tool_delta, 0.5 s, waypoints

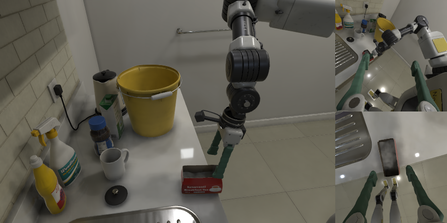R 137 526 487, -20 98 -2, 1 2 100, 88. L 311 94 292, -35 52 78, 74 -36 57, 124. Camera 647, -2 55 83, 100 4 0

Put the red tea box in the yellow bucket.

R494499573498493500500 L500500500
